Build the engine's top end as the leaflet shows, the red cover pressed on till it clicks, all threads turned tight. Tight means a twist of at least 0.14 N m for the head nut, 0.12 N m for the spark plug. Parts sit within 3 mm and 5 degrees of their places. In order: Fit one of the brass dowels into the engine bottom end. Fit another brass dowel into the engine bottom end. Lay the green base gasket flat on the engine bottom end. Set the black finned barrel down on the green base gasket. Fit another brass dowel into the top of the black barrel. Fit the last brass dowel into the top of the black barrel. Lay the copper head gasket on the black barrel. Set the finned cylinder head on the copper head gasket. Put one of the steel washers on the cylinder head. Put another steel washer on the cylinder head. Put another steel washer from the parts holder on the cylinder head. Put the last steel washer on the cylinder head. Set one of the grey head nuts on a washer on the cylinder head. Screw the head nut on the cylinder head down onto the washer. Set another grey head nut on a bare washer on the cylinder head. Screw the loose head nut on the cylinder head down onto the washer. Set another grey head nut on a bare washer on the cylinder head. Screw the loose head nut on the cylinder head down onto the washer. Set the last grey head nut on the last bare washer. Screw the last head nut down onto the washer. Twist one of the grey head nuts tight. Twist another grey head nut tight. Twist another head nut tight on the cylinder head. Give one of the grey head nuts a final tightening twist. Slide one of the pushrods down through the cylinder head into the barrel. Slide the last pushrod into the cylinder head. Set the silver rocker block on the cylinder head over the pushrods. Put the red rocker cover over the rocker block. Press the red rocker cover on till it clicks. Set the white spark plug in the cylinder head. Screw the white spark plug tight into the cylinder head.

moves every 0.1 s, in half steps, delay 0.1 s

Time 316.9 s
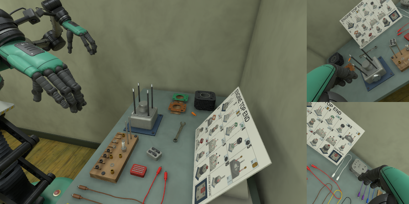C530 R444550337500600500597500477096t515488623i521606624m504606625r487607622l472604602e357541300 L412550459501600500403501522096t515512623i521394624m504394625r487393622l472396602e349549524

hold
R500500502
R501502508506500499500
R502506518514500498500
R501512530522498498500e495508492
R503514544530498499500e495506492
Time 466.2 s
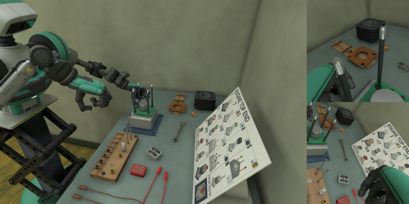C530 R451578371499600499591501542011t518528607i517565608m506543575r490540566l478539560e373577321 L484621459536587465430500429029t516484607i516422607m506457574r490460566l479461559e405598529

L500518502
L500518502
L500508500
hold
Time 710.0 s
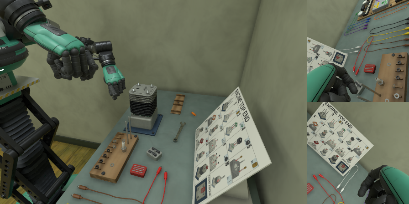C530 R452543346498600499600502490009t518529606i518565608m507543574r490540566l479539560e374541304 L456590416505600499451503587012t517472607i518434607m506456574r490460566l478461560e401557509

L500516498498460500500t500499500m500500501r500500501
L500518498500460502500t500496499i500504500m500499500r500499500l501500500
L500516496500460500500t502483493i503515492m500500497r500500497l500500498
L502518496500460500500t500498500i500501500m500500499r499500500l499500500
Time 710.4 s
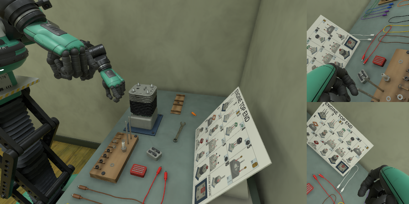C530 R452543346498600499600502490009t518529606i518565608m507543574r490540566l479539560e374541304 L456594416504600500428503570006t517469605i518440606m506456574r490459566l479461559e398561508

L502518498500460500500t500504502i499493503m500500501r500500501l500500501
L500518498500460500500t499509504m500500502r500500502
L500516498500460500500
L502516496498460500500
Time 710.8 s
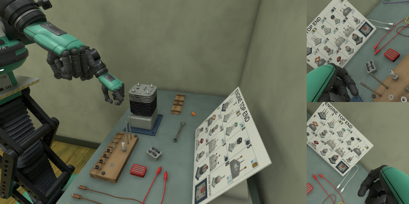C530 R452543346498600499600502490009t518529606i518565608m507543574r490540566l479539560e374541304 L456598415504600500411504546008t518469606i518437607m506456574r490460566l479461560e397566504

L502518496498462500500
L502518496500462500500
L502518498500460502500
L502518496500460502500
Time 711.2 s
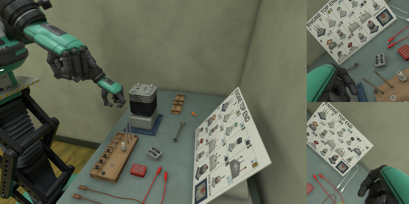C530 R452543346498600499600502490009t518529606i518565608m507543574r490540566l479539560e374541304 L457602415504600500402504519009t517470606i518436608m506456574r490460566l479461560e396572497

L502520496500460500500e502520462
L502522496500460500500
L502524496500462500500
L501524494500462500500
